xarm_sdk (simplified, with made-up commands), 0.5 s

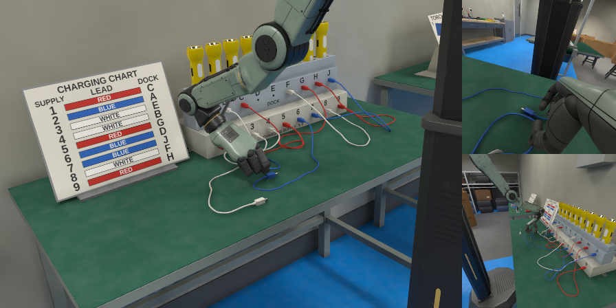R 444 -85 28, -12 -40 -91, -96 29 0, 12, tips 22 34 129, 23 78 131, 8 52 89, -13 48 79. Base. Camera -315 828 599, 63 -67 -40, -75 -66 -7
arm.set_servo_cartesian([444.5, -84.8, 27.6, 179.9, -24.9, -106.8])
arm.set_gripper_position(91)
arm.move_thumb(21.7, 33.9, 129.1)
arm.move_index(23.2, 78.0, 130.5)
arm.move_middle(8.4, 52.4, 88.9)
arm.move_ring(-13.5, 48.1, 79.4)
base.move(0.0, 0.0, 0.0)

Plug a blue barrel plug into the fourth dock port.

arm.set_servo_cartesian([431.5, -93.6, 21.9, 182.0, -24.8, -110.5])
arm.set_gripper_position(90)
arm.move_thumb(21.7, 34.0, 129.1)
arm.move_index(23.0, 77.9, 130.5)
arm.move_middle(8.4, 52.4, 89.1)
arm.move_ring(-13.5, 48.1, 79.5)
base.move(-0.1, 0.0, 0.0)
